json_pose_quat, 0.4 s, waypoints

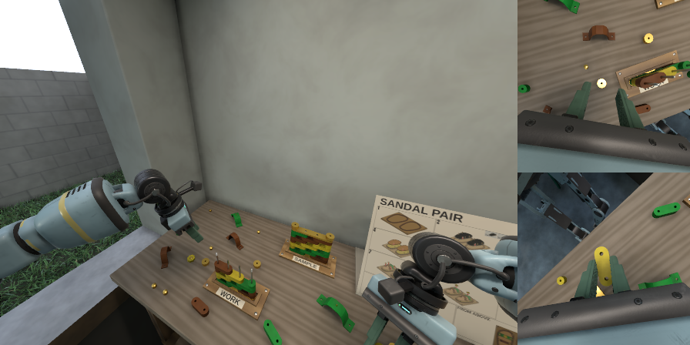R 365 -172 123, -38 36 -85, 74 68 -4, 20. L 564 275 146, 25 -28 -93, -76 -65 -1, 40. Base. Camera 193 15 549, 89 15 -43, 16 -99 0
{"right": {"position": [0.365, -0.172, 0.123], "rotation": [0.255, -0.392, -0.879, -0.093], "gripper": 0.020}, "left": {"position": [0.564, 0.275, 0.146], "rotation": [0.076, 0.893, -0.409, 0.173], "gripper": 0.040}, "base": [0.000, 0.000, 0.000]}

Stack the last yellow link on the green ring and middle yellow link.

{"right": {"position": [0.404, -0.067, 0.149], "rotation": [0.232, -0.603, -0.747, -0.156], "gripper": 0.000}, "left": {"position": [0.590, 0.324, 0.128], "rotation": [0.019, 0.968, -0.109, 0.226]}}
